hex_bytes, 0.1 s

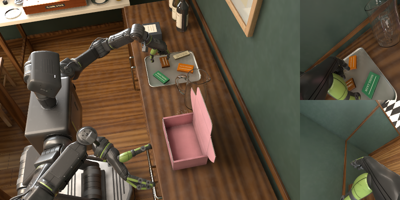R -50 847 383, 99 9 11, 8 33 -94, 96, tips 15 -12 123, 21 106 124, 4 106 125, -13 107 122, -28 104 102. L -8 1105 1115, 0 100 1, -98 0 -18, 46, tips 15 -5 125, 15 -89 126, 6 -44 74, -10 -40 66, -21 -39 60. Base. Camera 1243, -5 80 60, 100 6 0

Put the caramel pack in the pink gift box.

8008008008008008000008008008008008008008008008008008008008008008007857C1854806713801854800800800800800800800800800800800800800800800800800800
